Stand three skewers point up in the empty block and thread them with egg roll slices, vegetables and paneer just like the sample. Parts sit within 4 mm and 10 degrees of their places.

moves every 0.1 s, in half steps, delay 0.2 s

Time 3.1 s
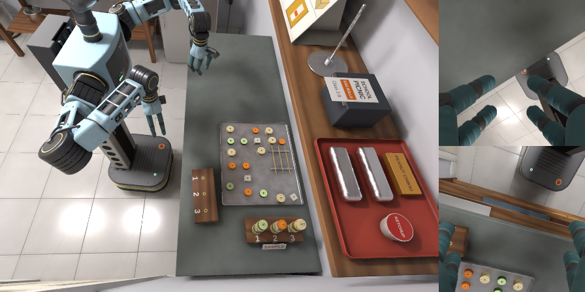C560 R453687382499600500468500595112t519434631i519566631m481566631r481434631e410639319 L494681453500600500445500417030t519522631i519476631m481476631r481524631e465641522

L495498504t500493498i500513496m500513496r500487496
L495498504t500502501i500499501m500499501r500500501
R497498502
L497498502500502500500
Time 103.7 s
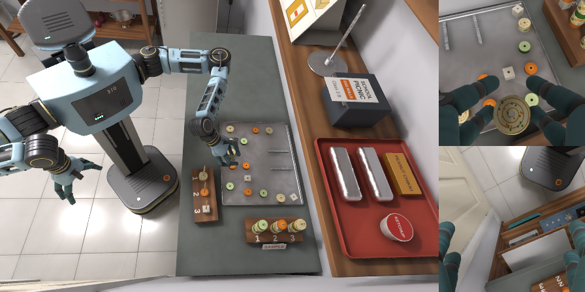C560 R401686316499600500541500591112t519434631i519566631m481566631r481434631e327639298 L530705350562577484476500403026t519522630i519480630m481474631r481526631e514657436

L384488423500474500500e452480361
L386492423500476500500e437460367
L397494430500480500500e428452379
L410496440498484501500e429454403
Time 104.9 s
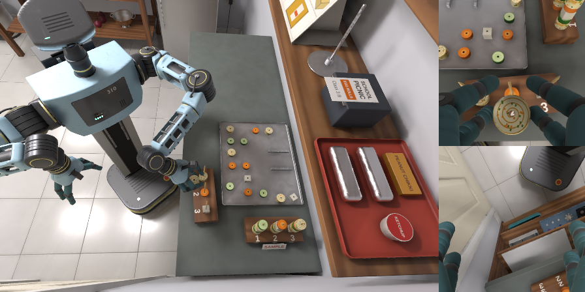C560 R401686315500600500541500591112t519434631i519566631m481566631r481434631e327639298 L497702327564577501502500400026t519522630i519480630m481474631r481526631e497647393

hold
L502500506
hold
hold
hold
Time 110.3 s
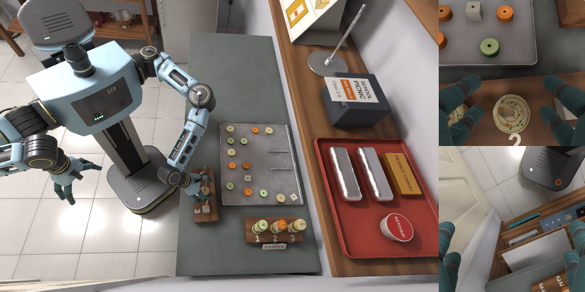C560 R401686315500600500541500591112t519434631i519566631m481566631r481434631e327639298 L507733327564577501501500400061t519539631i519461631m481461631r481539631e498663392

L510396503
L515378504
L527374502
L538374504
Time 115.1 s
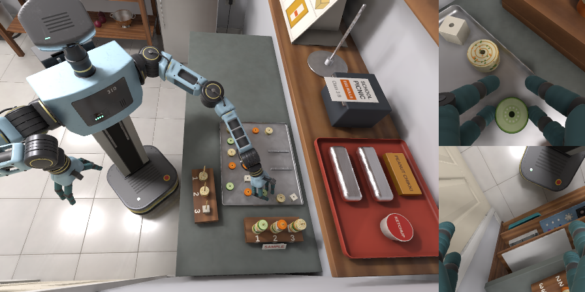C560 R401686315500600500541500591112t519434631i519566631m481566631r481434631e327639298 L576745328547577456432500427024t519521630i519480630m481476631r481525631e508676411

L414402532500524500500
L399414536501528502500
L389424539500528503500
L385432540500530503500
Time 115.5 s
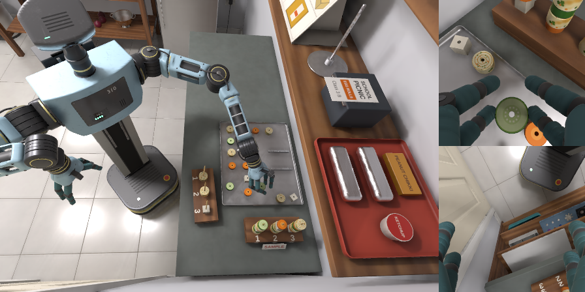C560 R401686316500600500541500591112t519434631i519566631m481566631r481434631e327639298 L567729331543576452425501434024t519520630i519480630m481476631r481525631e513665425

L380438541500532503500
L380442541501532502500
L377444540501532502500
L376450541501532502500e487484565
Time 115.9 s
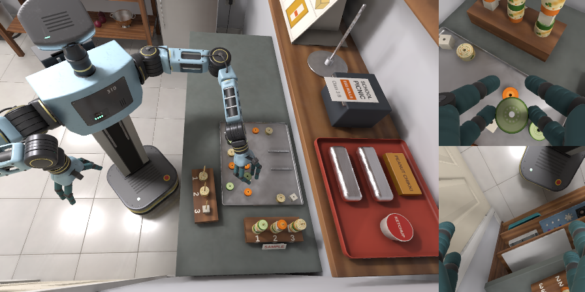C560 R401686316500600500541500591112t519434631i519566631m481566631r481434631e327639298 L549717337535576445415500447024t519520630i519480630m481476631r481525631e513659441

L374454543500532500500
L373460544501530502500
L373466544501528502500
L379474542501526502500
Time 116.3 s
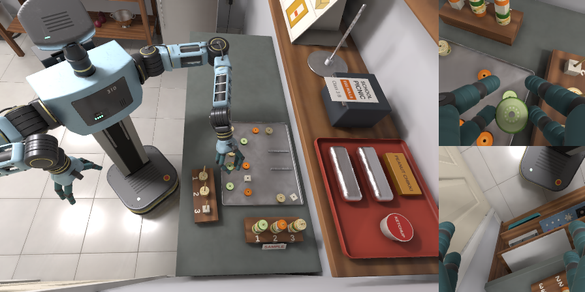C560 R401686316500600500541500591112t519434631i519566631m481566631r481434631e327639298 L528708344524576440407500463024t519520630i519480630m481476631r481525631e511657453

L386484539501522502500
L412490529501516502500
L446494518501510502500
hold
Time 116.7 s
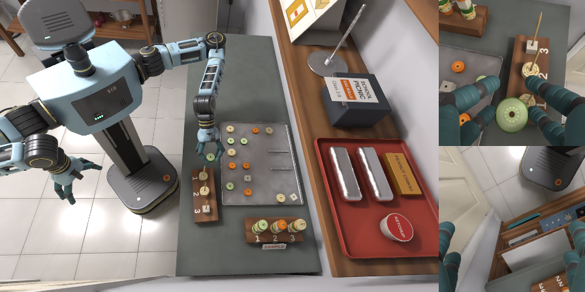C560 R401686316500600500541500591112t519434631i519566631m481566631r481434631e327639298 L508703351516576437403501477024t519520630i519480630m481476631r481525631e509657461

hold
hold
L498500501
hold
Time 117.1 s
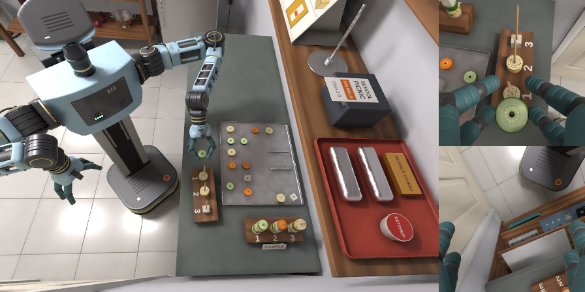C560 R401686316500600500541500591112t519434631i519566631m481566631r481434631e327639298 L501702353512577437402500481024t519520630i519480630m481476631r481525631e508657463

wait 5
L509500468
L518500441e521482439
L521500434
L515502451
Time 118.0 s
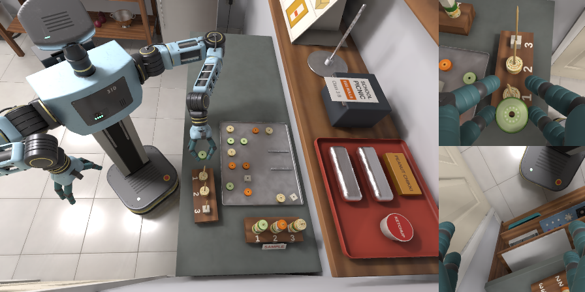C560 R401686316500600500541500591112t519434631i519566631m481566631r481434631e327639298 L502703351512577437402500481024t519520630i519480630m481476631r481525631e508657462

L508504474
L502510493
L500522503
L498538504
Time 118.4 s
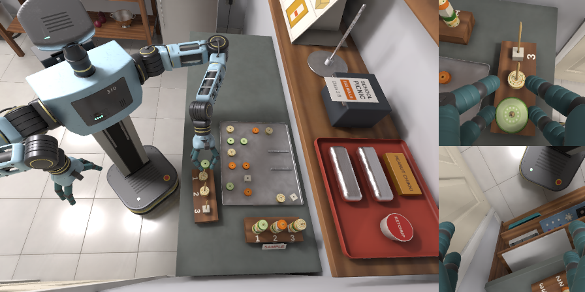C560 R401687315500600500541500591112t519434631i519566631m481566631r481434631e327639298 L504703342512577437402500481024t519520630i519480630m481476631r481525631e511655452

L496570501
L490600497
L490622497
L490624500
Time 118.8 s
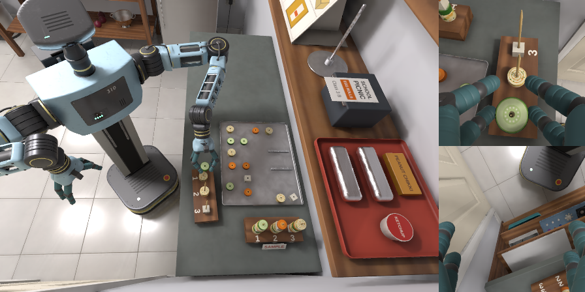C560 R401686316500600500541500591112t519434631i519566631m481566631r481434631e327639298 L504712342512577437402500481024t519520630i519480630m481476631r481525631e512657451

L492594503e503530478
L495558504
L497524502
L498510501
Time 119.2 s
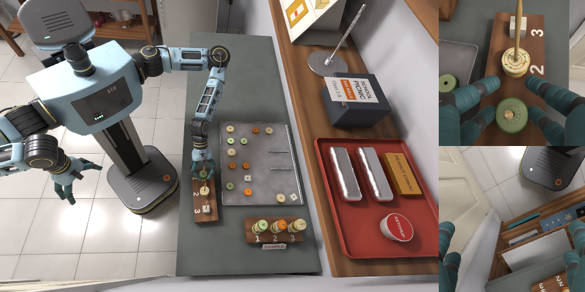C560 R401686316500600500541500591112t519434631i519566631m481566631r481434631e327639298 L503730342512577437402500481024t519520630i519480630m481476631r481525631e513664448

hold
hold
hold
hold
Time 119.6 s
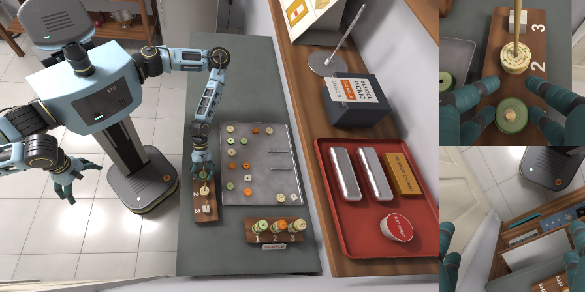C560 R401686316500600500541500591112t519434631i519566631m481566631r481434631e327639298 L503733342512577437402500481024t519520630i519480630m481476631r481525631e513664447

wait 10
Lt500501500i500499500m500503499r500496499
Lt500507501i500493501m500497500r500503500
Lt500514501i500485501m500490500r500510500
Lt500516501i500483501m500487500r500513500
Lr500511500
hold
hold
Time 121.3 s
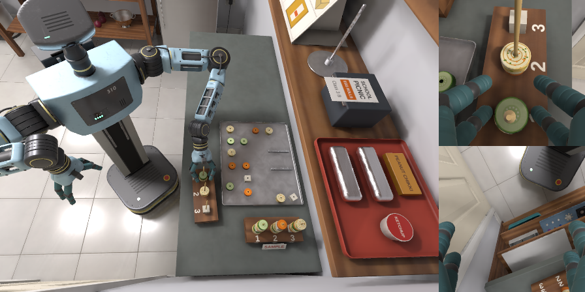C560 R401686316500600500541500591112t519434631i519566631m481566631r481434631e327639298 L503733342512577437402500481047t519532631i519469631m481469631r481531631e513664447

hold
L498496501
L498488501
L498466504
L497432510
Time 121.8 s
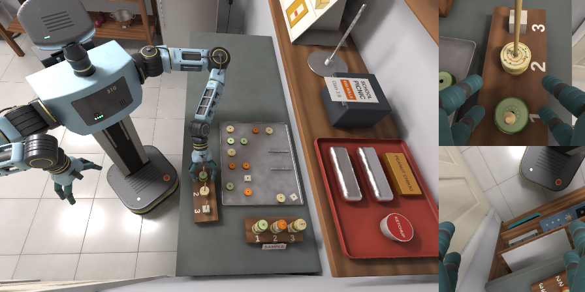C560 R401686316500600500541500591112t519434631i519566631m481566631r481434631e327639298 L503733342512577437402500481059t519538631i519463631m481462631r481538631e513664447

L498400517
L493382528
L500382540
L515394556500498500500
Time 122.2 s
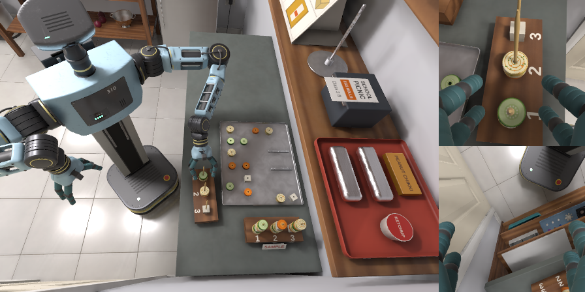C560 R401686316500600500541500591112t519434631i519566631m481566631r481434631e327639298 L503723343512577437402500481059t519538631i519463631m481462631r481538631e512661450

L539424571500494500500
L563470580500486500500
L580510585500480500500
L589536588500474500500
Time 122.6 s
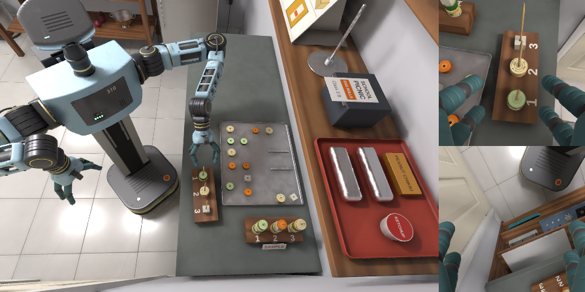C560 R401686316500600500541500591112t519434631i519566631m481566631r481434631e327639298 L505705351513577437402500480059t519538631i519462631m481462631r481538631e509658461

L591546587500470500500
L589550588500466500500
L588550586500466500500
L588550586502464499500
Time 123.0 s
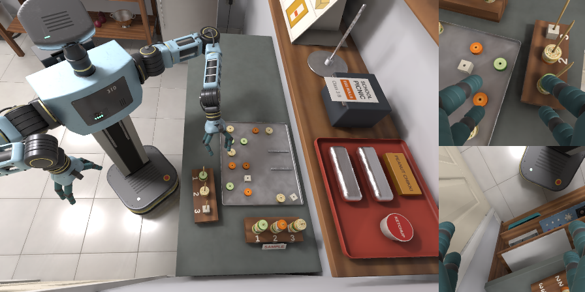C560 R401686316500600500541500591112t519434631i519566631m481566631r481434631e327639298 L520709365521576439406500467059t519538631i519462631m481462631r481538631e501661475

L588552586502464499500e469512531
L588552586502462499500e472512526
L588552586500462500500e477512523
L587550585500464500500
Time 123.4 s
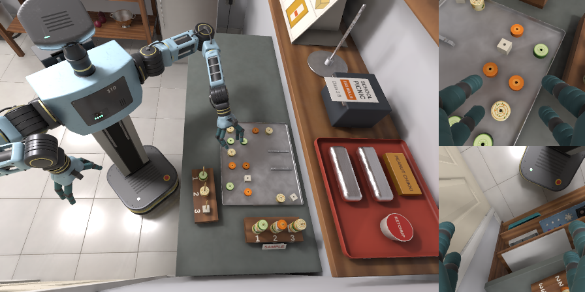C560 R401686316500600500541500591112t519434631i519566631m481566631r481434631e327639298 L535718380533576445414500449059t519538631i519462631m481462631r481538631e495663483

L585550586502464499500
L585550586502466499500
L585550586502466499500
L588550586502468499500
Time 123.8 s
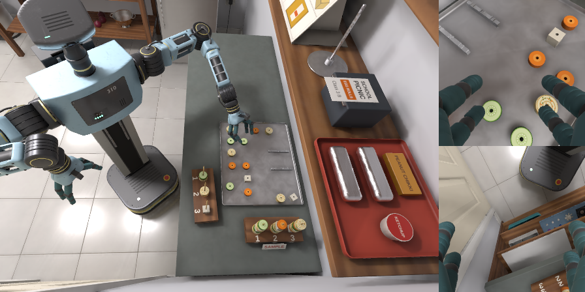C560 R401686316500600500541500591112t519434631i519566631m481566631r481434631e327639298 L550727394544576453427499432059t519538631i519462631m481462631r481538631e492664486

L584548582500470500500
L577544575500474500500
L558532557499482498500
L534518535500490497500
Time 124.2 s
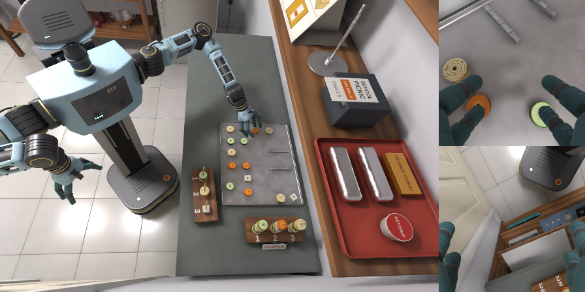C560 R401686316500600500541500591112t519434631i519566631m481566631r481434631e327639298 L565736409552577462441500419059t519538631i519462631m481462631r481538631e492664485

hold
L501500504502498499500
hold
hold
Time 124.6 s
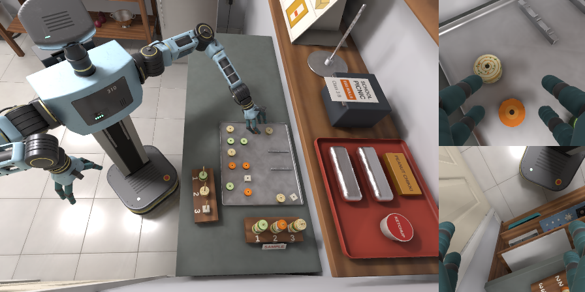C560 R401686316500600500541500591112t519434631i519566631m481566631r481434631e327639298 L573740417555576466448500415059t519538631i519462631m481462631r481538631e494664484

hold
hold
L499524498t500489500i500511500m500511500r500489500
L499546496t500488500i500512500m500512500r500488500
L498546497t500488500i500512500m500512500r500488500
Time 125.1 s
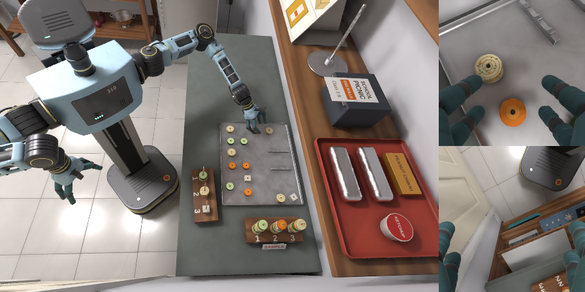C560 R401686316500600500541500591112t519434631i519566631m481566631r481434631e327639298 L573740417555577467448500415059t519538631i519462631m481462631r481538631e494664484

Lt500489500i500512500m500512500r500488500
Lt500494500i500506500m500505500r500495500
Lt500495500i500506500m500501500r500498500
Lt500498499i500504499m500504499r500495499
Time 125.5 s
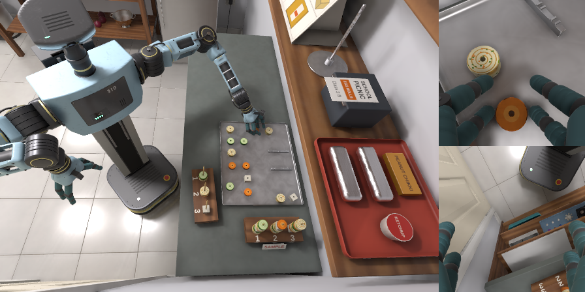C560 R401686316500600500541500591112t519434631i519566631m481566631r481434631e327639298 L574747416555577467448500415033t519524632i519475631m481475631r481525631e497665481

Lm500505499
Lt500496498i500505498m500508498r500492498
Lt500497499
L500498500i500503499
Lm500507499
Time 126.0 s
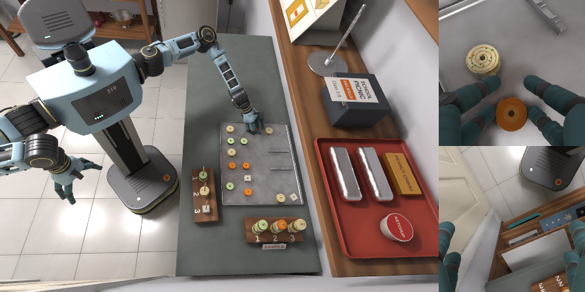C560 R401686316500600500541500591112t519434631i519566631m481566631r481434631e327639298 L573747416555577467448500415019t519518630i519483630m481476631r481524631e497665481

L499498498
L499498498
hold
hold
hold
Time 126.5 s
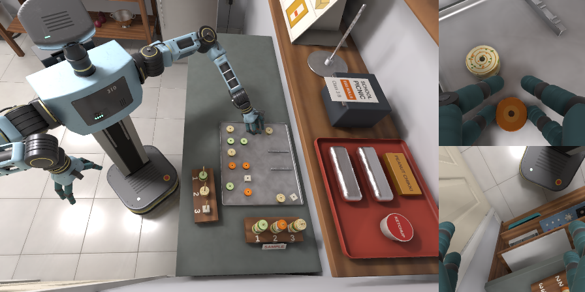C560 R401686316500600500541500591112t519434631i519566631m481566631r481434631e327639298 L574747416555577467448500414016t519516630i519484630m481476631r481524631e497665481

L498466501
L496434498500498500500
L488400487500496500500e470500530
L475386471500494500500e475504524
L458392444500492500500
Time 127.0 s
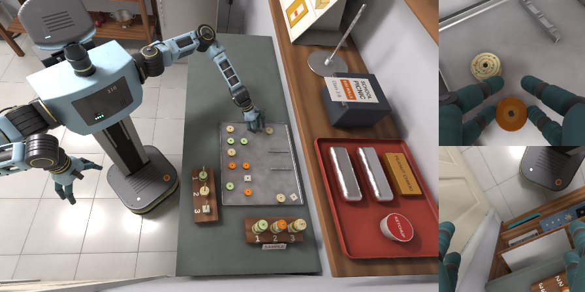C560 R401686316500600500541500591112t519434631i519566631m481566631r481434631e327639298 L574741416555577467449500414016t519516630i519484630m481476631r481524631e495664482

L442406421500490500500
L431426402500488500500
L425438391500488500500
L421450389500488500500
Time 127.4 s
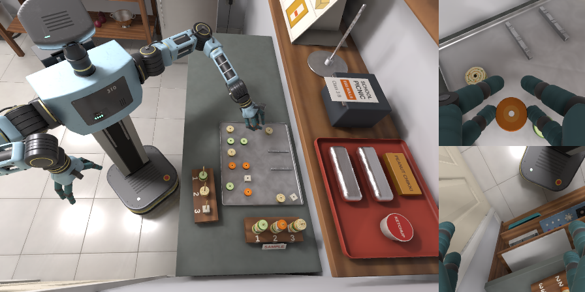C560 R401686316500600500541500591112t519434631i519566631m481566631r481434631e327639298 L567724406557577470453500412016t519516630i519484630m481476631r481524631e493664485

L420454388500488500500
L418458389500488500500
L417458387499486498500e556472402
L417462387499486498500e555466383
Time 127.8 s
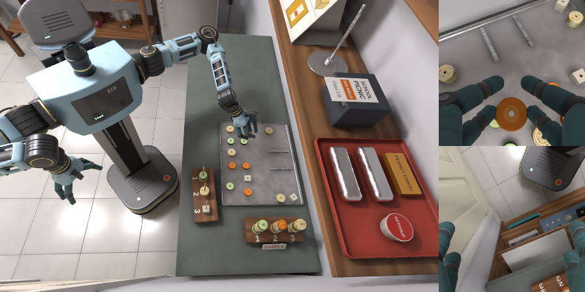C560 R401686316500600500541500591112t519434631i519566631m481566631r481434631e327639298 L552714385559577475460500408016t519516630i519484630m481476631r481524631e503661473

L419462386500486500500
L419466386500486500500
L417468387498486501500
L416474386498488501500
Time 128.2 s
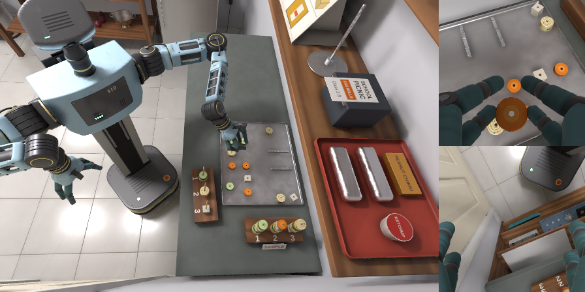C560 R401686316500600500541500591112t519434631i519566631m481566631r481434631e327639298 L541709368561576479467500405016t519516630i519484630m481476631r481524631e510657458

L416476386498488501500
L415480384500488500500e487478350
L415484384500488500500
L415488384499488498500
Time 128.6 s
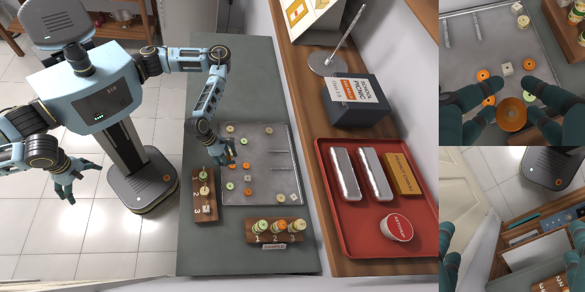C560 R401686316500600500541500591112t519434631i519566631m481566631r481434631e327639298 L527704349562577484475500403016t519516630i519484630m481476631r481524631e513653434

L415492384499490498500
L413496385497490500500
L414498387498490501500
L422498396498492501500
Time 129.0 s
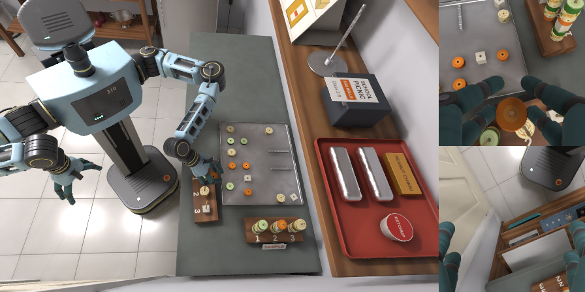C560 R401686315500600500541500591112t519434631i519566631m481566631r481434631e327639298 L513703329564576489483501402016t519516630i519484630m481476631r481524631e507651408

L432500411498494501500
L457498443
L479498473
hold
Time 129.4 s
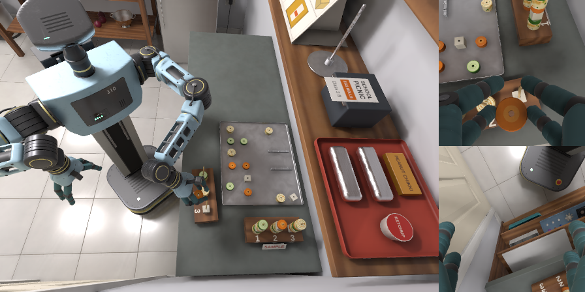C560 R401687315500600500541500591112t519434631i519566631m481566631r481434631e327639298 L500703311563577493488501401016t519516630i519484630m481476631r481524631e494652388

hold
L502500503
hold
hold
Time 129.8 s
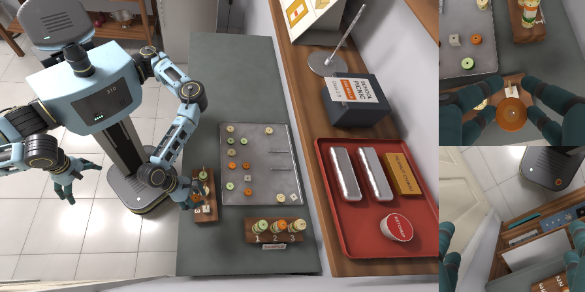C560 R401686316500600500541500591112t519434631i519566631m481566631r481434631e327639298 L499702309563577492488500401016t519516630i519484630m481476631r481524631e491653385

hold
hold
hold
L535498503
L567498502
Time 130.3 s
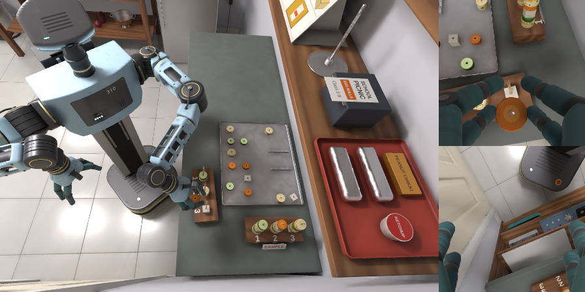C560 R401686315500600500541500591112t519434631i519566631m481566631r481434631e327639298 L499703309564577492488500401016t519516630i519484630m481476631r481524631e491653385

L574498502
L555502503
L528506504
L508512504
